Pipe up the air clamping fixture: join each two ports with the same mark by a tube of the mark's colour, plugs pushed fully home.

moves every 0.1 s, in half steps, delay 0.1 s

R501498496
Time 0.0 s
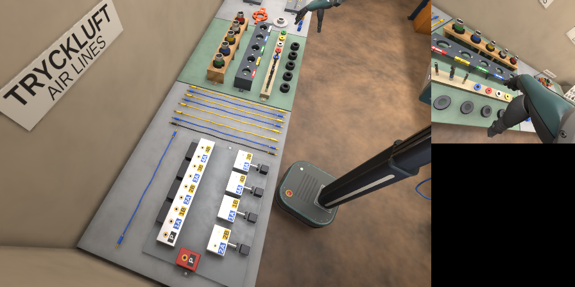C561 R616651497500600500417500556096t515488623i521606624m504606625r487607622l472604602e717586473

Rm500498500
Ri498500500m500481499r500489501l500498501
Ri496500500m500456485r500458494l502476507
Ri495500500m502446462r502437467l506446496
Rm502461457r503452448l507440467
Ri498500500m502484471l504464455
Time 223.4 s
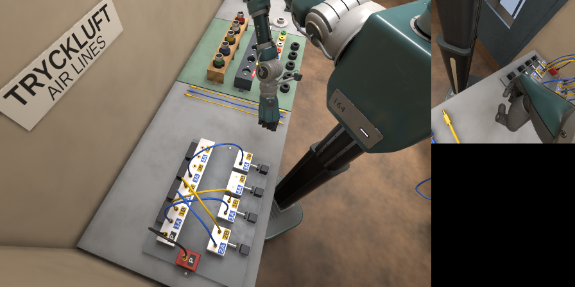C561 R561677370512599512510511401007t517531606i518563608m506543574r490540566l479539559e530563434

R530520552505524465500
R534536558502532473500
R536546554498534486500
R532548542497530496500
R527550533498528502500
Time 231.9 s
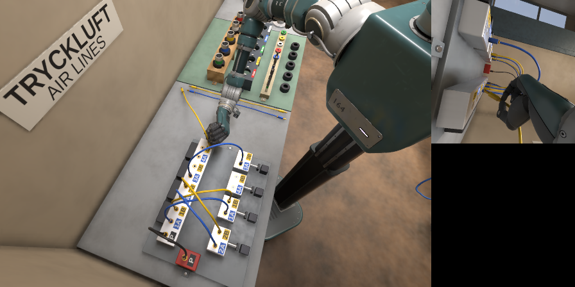C561 R494675344420534451544478413000t518538607i519552608m507545563r490543556l478541551e542595433

R454500420526526513500t503523484m500500501r500500501
R468502428521520507500i505480485m500500502l500500501
R480504446515514504500t503523483i505480484
R488504459508508501500t503524482i505479483
R492504475504504501500
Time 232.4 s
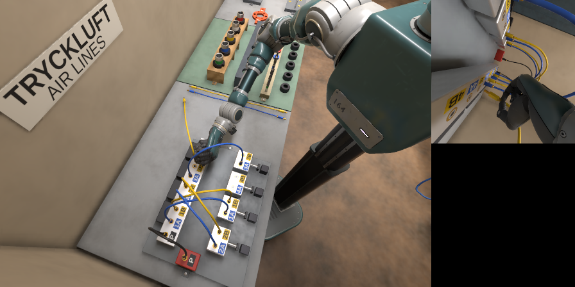C561 R483675328409533473528498404000t518538607i519552608m507545564r490543557l478541552e557617425

R496504484t503522484i505480485m500500499r500500499l501500499
R499502492502502500500t502519488i503484489m500501498r500501498l500501498
Rt502517489i503485490
R504498497500500500500m500500499
hold
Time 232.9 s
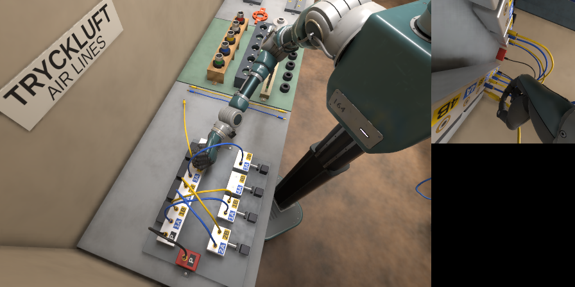C561 R482676325409533476525500403000t518538607i519552608m507545563r490543556l478542551e562623420

hold
hold
hold
R502500500
hold
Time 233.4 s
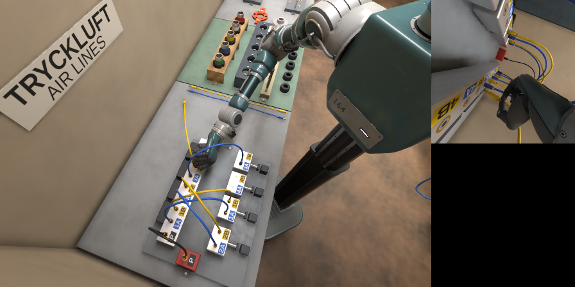C561 R482676325409533476526500403000t518538607i519552608m507545563r490543556l478542550e561623420

hold
hold
hold
R501504504
R499510508
R499514506
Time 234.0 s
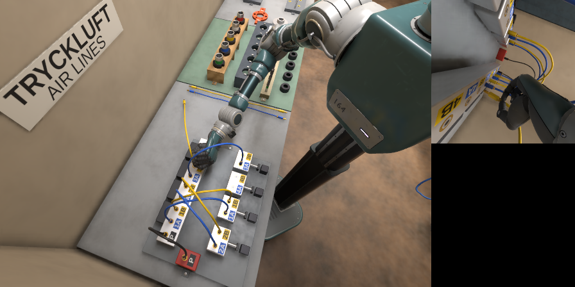C561 R482676325409533476526500403000t518538607i519552608m507545563r490543556l478542550e561622420

R502512500
R504510497506500501500
R505508493510500503500
R507506491513500504500
R509504491513502504500
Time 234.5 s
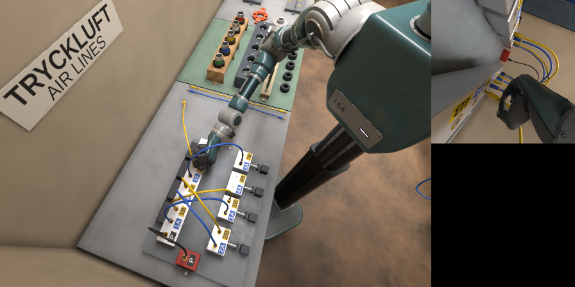C561 R482679326409533477526503403000t518538607i519552608m507545563r490543556l478542550e561623419

R507502495510502501500
Rt503520486i504482487
Rt503523483i505480484
Rt502520487i504483488m500500499
Rt502517489i503485490
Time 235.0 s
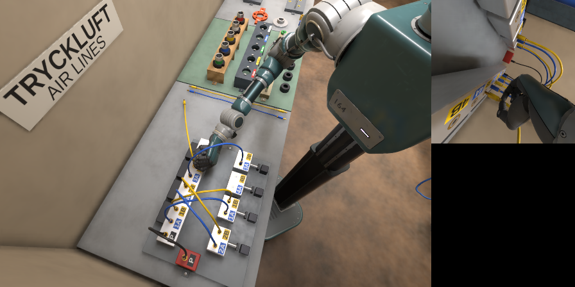C561 R483680325408533480525510404000t518538607i519552608m507545563r490543556l478542550e569628415

Rt502520486i504482487
Rt503523483i505480484m500500501
R502502498t504526480i506478481
R502506500t504528477i506476478
R502512500t505530474i507474476
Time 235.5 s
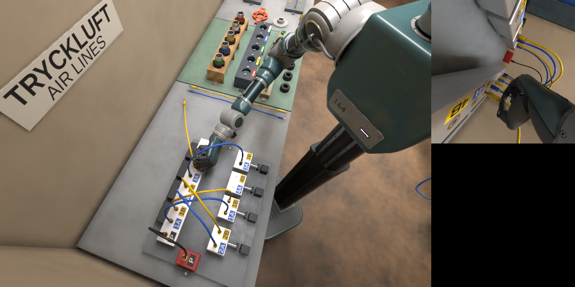C561 R483680325408533480525510404000t518538607i519552608m507545563r490543556l478542550e569628415

R502518500t505531472i507473474
R502526500
R502528502
R506534503
R508538503t506530473
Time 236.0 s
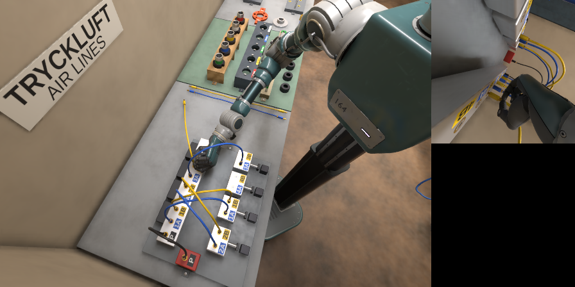C561 R482682325407532480524509403000t518540607i519554608m507545563r490543556l478542550e566627416

R506534501502498498500
R506534501
hold
hold
hold
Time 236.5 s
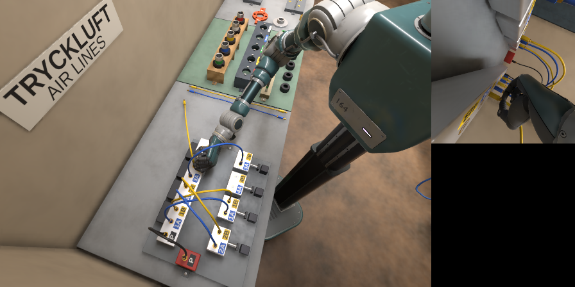C561 R482683325407531479525509404000t518540607i519554608m507545563r490543556l478542550e563626416

hold
hold
hold
hold
hold
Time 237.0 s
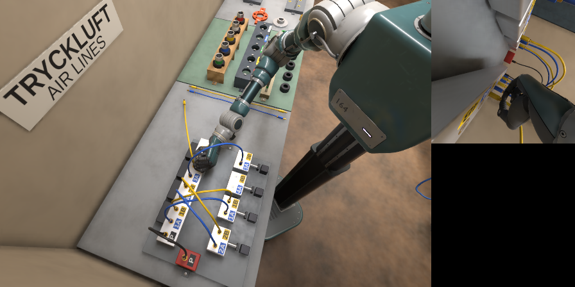C561 R482683325407531479525509404000t518540607i519554607m507545563r490543556l478542550e563626416

hold
hold
hold
hold
hold
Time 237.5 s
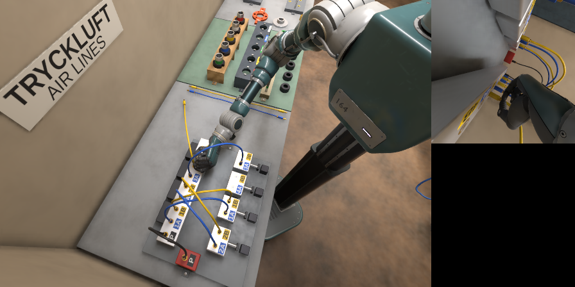C561 R482683325407531479525509404000t518540607i519554607m507545563r490543556l478542550e563626416

hold
hold
hold
hold
hold
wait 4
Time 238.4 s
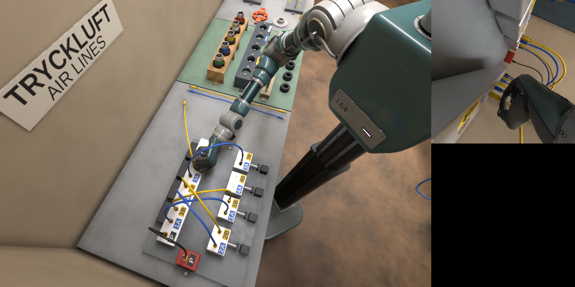C561 R482683325407531479525509404000t518540607i519554607m507545563r490543556l478542550e563626416

hold
hold
hold
hold
hold
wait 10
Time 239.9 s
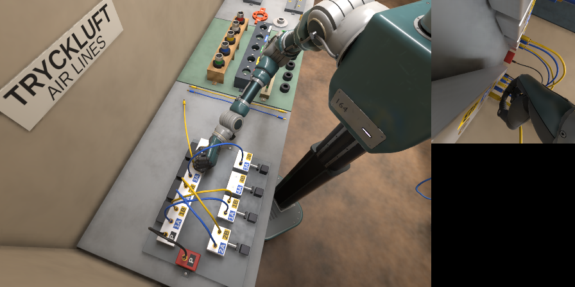C561 R482683325407531479525509404000t518540607i519554607m507545563r490543556l478542550e563626416

hold
hold
hold
hold
hold
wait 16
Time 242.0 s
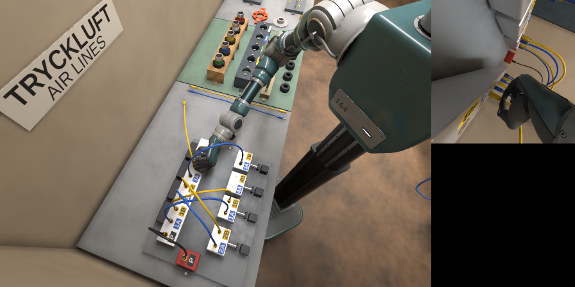C561 R482683325407531479525509404000t518540607i519554607m507545563r490543556l478542550e563626416

hold
hold
hold
hold
hold
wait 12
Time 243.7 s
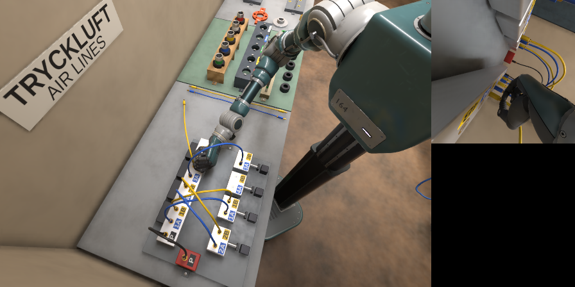C561 R482683325407531479525509404000t518540607i519554607m507545563r490543556l478542550e563626416

hold
hold
hold
hold
hold
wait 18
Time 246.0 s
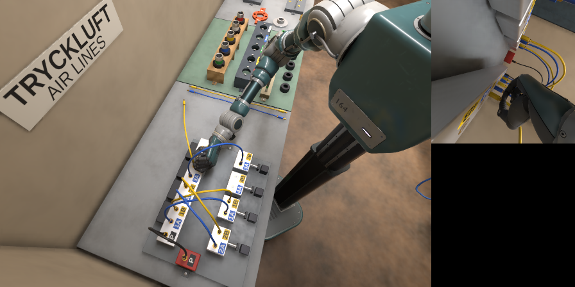C561 R482683325407531479525509404000t518540607i519554607m507545563r490543556l478542550e563626416

hold
hold
hold
hold
hold
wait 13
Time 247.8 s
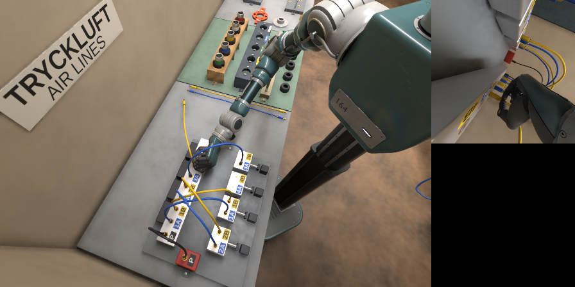C561 R482683325407531479525509404000t518540607i519554607m507545563r490543556l478542550e563626416

hold
hold
hold
hold
hold
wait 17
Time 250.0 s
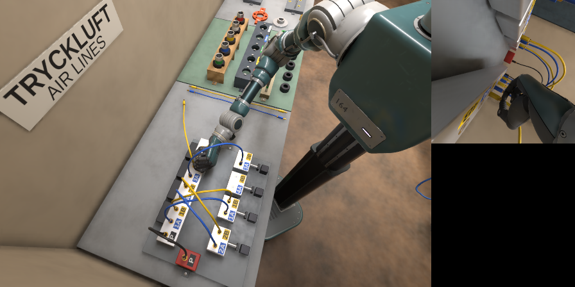C561 R482683325407531479525509404000t518540607i519554607m507545563r490543556l478542550e563626416

hold
hold
hold
hold
hold
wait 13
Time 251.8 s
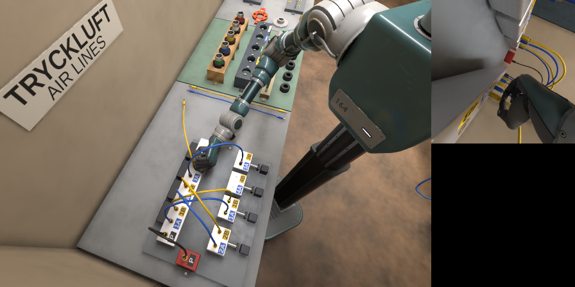C561 R482683325407531479525509404000t518540607i519554607m507545563r490543556l478542550e563626416

hold
hold
hold
hold
hold
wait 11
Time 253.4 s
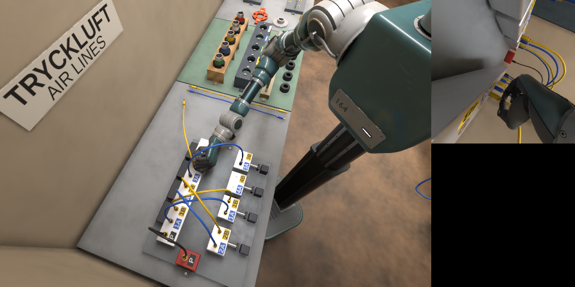C561 R482683325407531479525509404000t518540607i519554607m507545563r490543556l478542550e563626416

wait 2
R510532503t504526478i506474479m500500501r500499501l501499501
R508526501t502513491i503487491m500499505r499500503l501497503
R508520501t500497499i500504499m499499508r500498508l501497505
R506512501t500491501i499509500m499499509r500498508l501498507
R506506501t499490502i498510501r500498506
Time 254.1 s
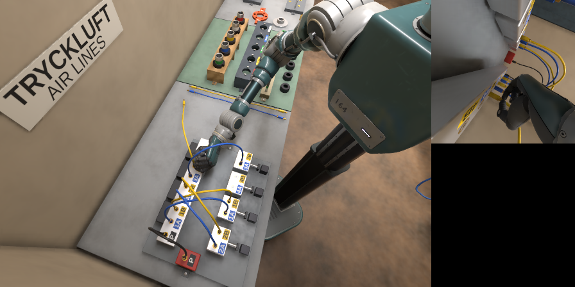C561 R482683325408532479525509404000t518538606i519556607m506544569r490542561l479539555e564627416

R508498499t499492500i499508501r500499503l500500503
R510482499t500498499i500502500m500500501
R522484501t500501499i500499500m500500501l500500501
R529484508
R529482516502498498500
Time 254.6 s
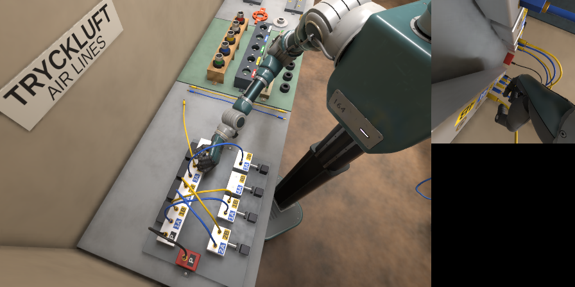C561 R486681326408533479526510404008t518530607i518564608m506543574r490540566l479539559e568626417

R519486536502496498500
R506494554501494496500e436424563
R487508579503492495500
R471518599505492495500
R462524614505490495500
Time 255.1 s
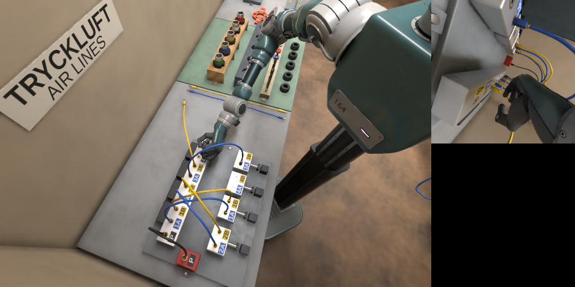C561 R487680340410537475530511405007t517531607i518563608m506543574r490540566l479539559e560612429

R460526621507486491500
R460524619512476484500
R463522610515470476500
R467520596520466469500
R473520581526464466500
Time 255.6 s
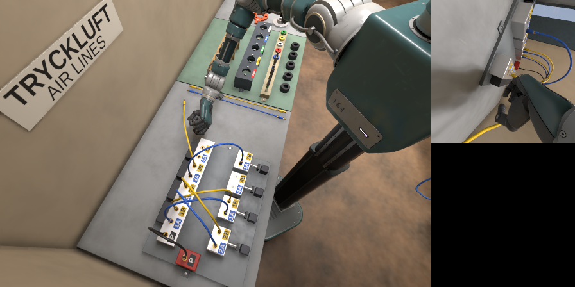C561 R477687369422551463550513414007t517531607i518563608m506543574r490540566l479539559e535587433

R476518570529460466500
R478518562533458465500
R479516553538458468500
R478516547541458472500
R480516543543458476500
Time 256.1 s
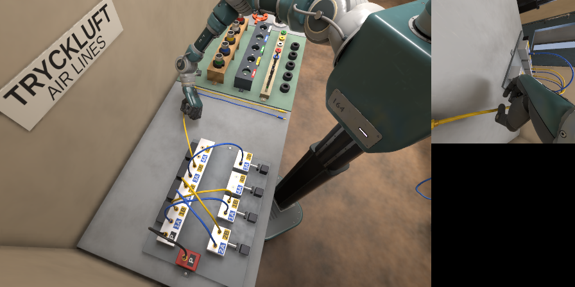C561 R472692387456580460580515443007t517531607i518563608m506543574r490540566l479539559e526586429

R482516541544458480500
R483514539546458483500
R483516537547458487500
R483516535545458492500
R485518534542460496500
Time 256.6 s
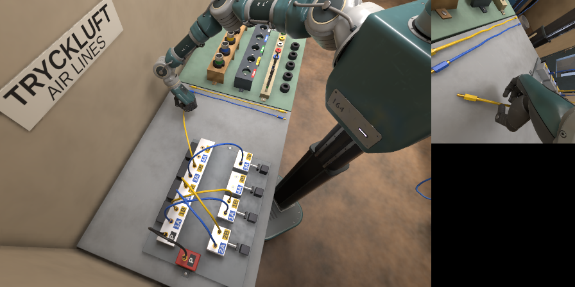C561 R468696401481597485597516482007t517531607i518563608m506543574r490540566l479539559e515593418

R486514530534466499500
R487514524526474500500
R492510515518482501500
R497506506510490501500
R500502502504494501500
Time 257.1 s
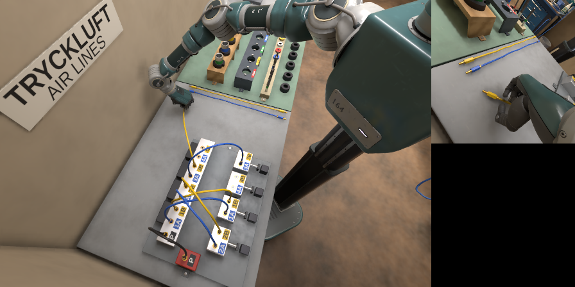C561 R464700410483598506598516509007t517531607i518563608m506543574r490540566l479539559e509596411

hold
hold
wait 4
R506498497
hold
hold
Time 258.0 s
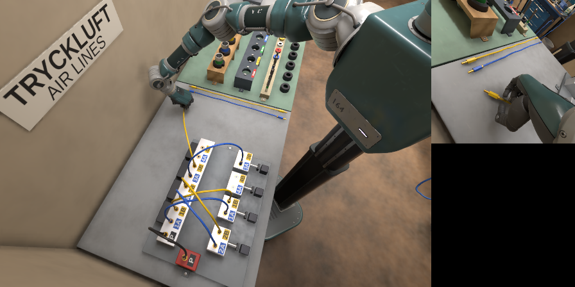C561 R464700410483598506598517511007t517531607i518563608m506543574r490540566l479539559e509596410

hold
R506504497502502500500
R508508499504504499500
R510514499504504501500
R512516500
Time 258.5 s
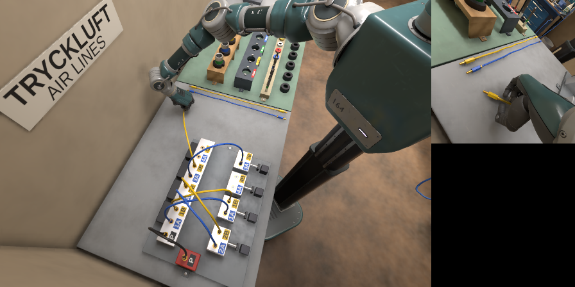C561 R464701410483598507598516510007t517531607i518563608m506543574r490540566l479539559e509597410

R512516500502502502500
R508514501
R504510499
R504506497
hold
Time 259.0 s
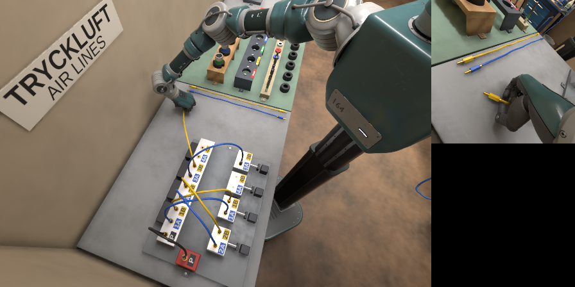C561 R466705410482598509598517509007t517531607i518563608m506543574r490540566l479539559e509599408

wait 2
R502498500
Rt500502500i500497500
Rt500504500i501495500
Rt500504500i501495500
Rt500503500i501495500
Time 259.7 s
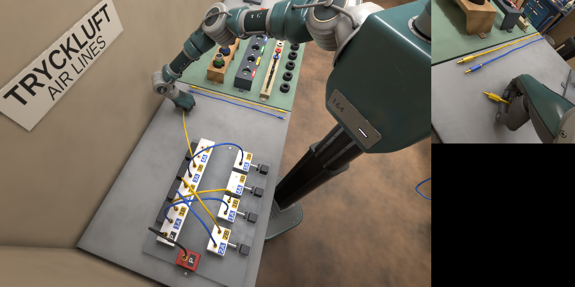C561 R466705410482598509598517509003t518533607i518560608m506543574r490540566l479539559e509600408

Rt500502500i500495500
Rt500502500i500495500
Rt500502500i500495500
Rt500503500i501494499
Rt500504499i501494498
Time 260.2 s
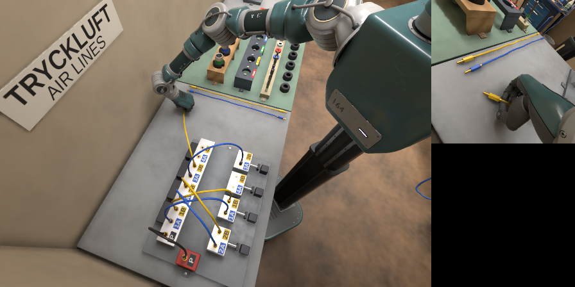C561 R466705410482598509598517509000t518536607i519554609m506543574r490540566l479539559e509600408

Rt500503499i501494497
Rt500504498i501496497
Rt501507496i502493495m500500497r500500498l500501498
Rt500506497i501494496r500500497l501500497
R504490497t500505497m500500497r500500497l501501497
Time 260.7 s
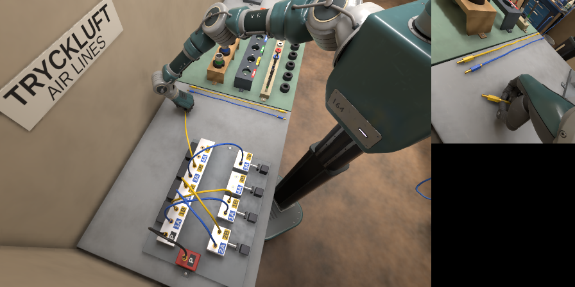C561 R466705410482598509598517509000t518537607i520553609m506543572r490540565l478539558e509600408

R504480497m500500497r500500497l501501498
R504468499m500500497r500500497l500500498
R504462499m500500497r500500497l500500498
R502464500m500500497r500500497l500500498
R502474498m500500497r500501498l500501498
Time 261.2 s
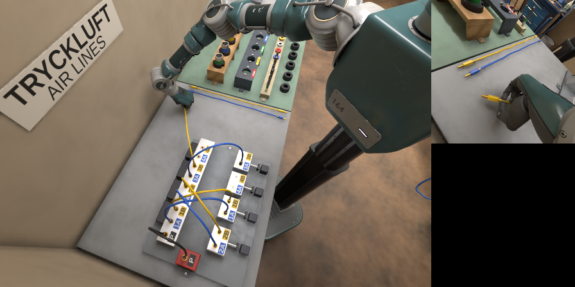C561 R466699410482598509598517509000t518537607i519553609m506543568r490540560l479540554e510596412

R502486498m500501498
Rr500501499
Rr499501499
hold
R504496497r500501500
R507492495498500498500m500500502r500500502l500500502
R511486492494500497500m500499503r500500503
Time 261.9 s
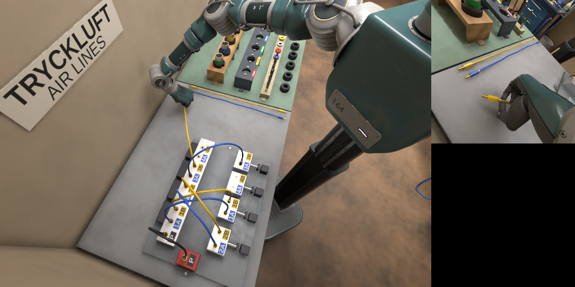C561 R466697410482598509598517509000t518537607i519553609m506544565r490542558l478541553e510594413

R518472483485498496500m500499503r500499503l501499502
R527456474477496493500m500500503l501499502
R539436464468496488500
R548424455460494485500r500500501
R553418448451496483500m500500501
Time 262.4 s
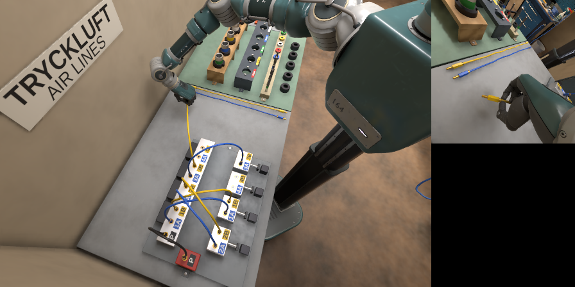C561 R471688404488599494599513509000t518537607i519553609m506544569r490541562l479540556e514588419

R557422444447498481500l500500501
R558438441447506483500
R559456443447514485500m500500501r500500501
R555478448450524487500
R556492450452534491500
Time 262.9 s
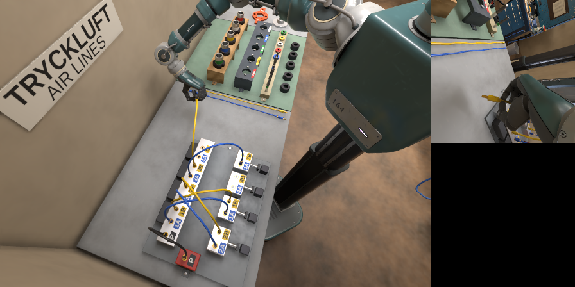C561 R485671389499587452600502503000t518537607i519553609m506543570r490541563l478540557e522578428

R554502452454540492500
R554504454457544496500
R554506454458544500500
R556506452458546504500
R558506450463548507500
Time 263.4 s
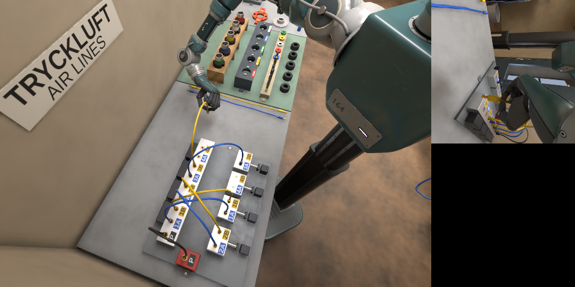C561 R496669377484565426596493474000t518537607i519553609m506543570r490541563l478540557e528574433

R559504445471552508500
R564502438479554507500
R567502432487556506500
R573500427494558503500
R572500423498560500500
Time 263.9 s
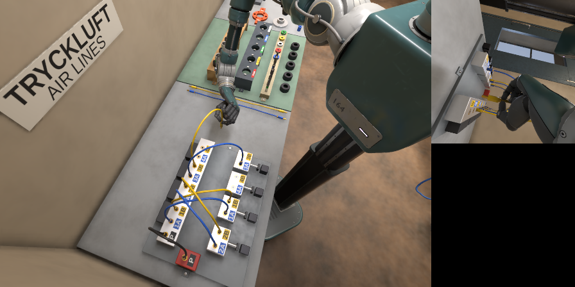C561 R511669361443541429573486433000t518537607i519553609m506543570r490541563l478540557e532574434

R570500422500560500500
R566504426500558500500e510586484
R558512435502550502500
R545520447502542502500
R533524463502530500500
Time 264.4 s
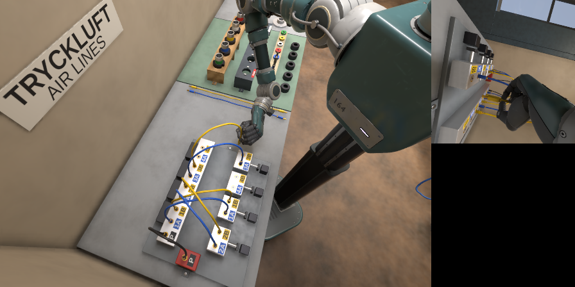C561 R527671344416541465532486406000t518537607i519553609m506543570r490541563l478540557e534591432

R523524475500520500500r500500499
R512520484500510502500t500506497i501493496m500500499l500500499
R505512491500506502500
R501504496t500507496m500500499r500500499
Rt501508496i502492495m500501499r500500498l501500499
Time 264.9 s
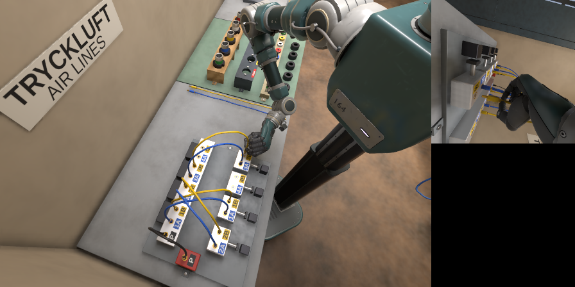C561 R532676338411541481515486402000t518537607i519553609m507543570r490541562l478540556e540606427

Ri502491495m500501498l501501499
R500500498t501509495i502491494
Rt500510495i500490494r500501499l500501499
Rm500500499l500500499
R500500498t501511494i502489493r500501499l500500499
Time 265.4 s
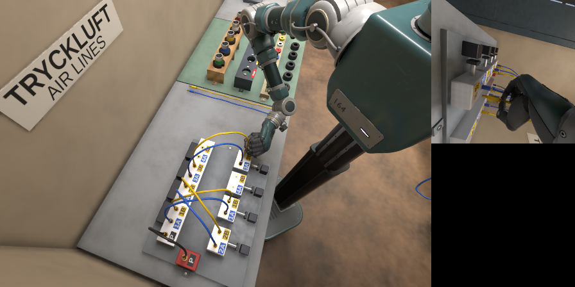C561 R532676338411541481515486402000t518537607i519553609m507544568r490541560l479540555e540606427

R498502498m500500499
Rt501512493i502488492r500500499
Rt501513493m500500499l500500499
Rt501513492i502487491
Rt501514492
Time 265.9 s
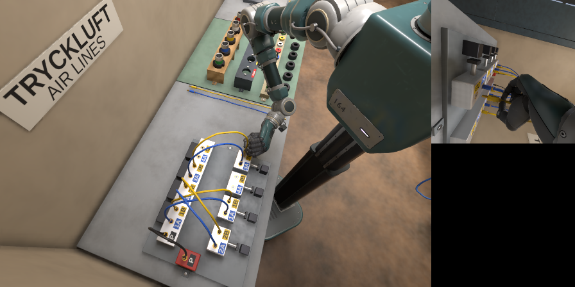C561 R531676338411541481515486402000t518537607i519553609m507544566r490542559l478541554e540606427

R500502500i503486491
R500508500t501515491i503485490
R500512500
R500514500t502516490i504485489
R500512500t502517490i504484489
